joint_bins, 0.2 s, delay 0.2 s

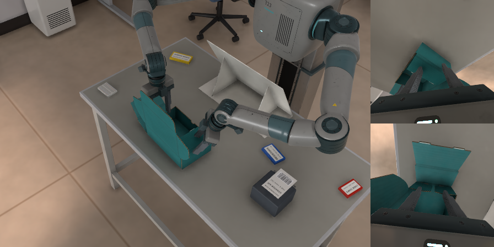R joints 86 36 -102 101 -96 70 -23, 606 -160 84, 3 9 -100, -100 3 -3, 71. L joints 77 37 -93 106 -103 59 26, 601 68 93, 14 -39 -91, 71 68 -18, 65. Torso joints 766. Base. Camera 1270 760 1285, -44 -50 -75, -76 65 1

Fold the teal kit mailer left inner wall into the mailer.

128 128 128 128 128 128 128 146 128 128 128 128 128 128 128 129 128 128 128 128
